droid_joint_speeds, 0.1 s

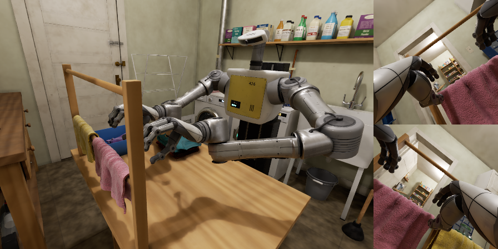R joints 57 25 -55 87 -31 -60 84, 823 -19 1028, 85 4 -53, 53 3 85, 45, tips 14 20 134, 25 82 135, 6 81 135, -11 82 131. L joints 66 52 -76 95 -27 -55 111, 826 161 1029, 85 -6 -53, -52 3 -85, 45, tips 14 -20 134, 25 -82 135, 7 -82 135, -12 -82 131. Torso joints 636. Base. Camera 1026 521 1252, -63 -69 -34, -75 66 4

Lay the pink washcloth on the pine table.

[0.01, -0.02, 0.00, -0.10, -0.03, 0.07, 0.04, 0.56, 0.000, 0.000, 0.000, 0.000, 0.000, 0.000, 0.000, 0.000, 0.000, 0.000, 0.000, 0.000, -0.02, -0.03, 0.01, -0.10, -0.04, 0.07, 0.03, 0.56, 0.000, 0.000, 0.000, 0.000, 0.000, 0.000, 0.000, 0.000, 0.000, 0.000, 0.000, 0.000, -0.001, 0.000, 0.000, 0.00]
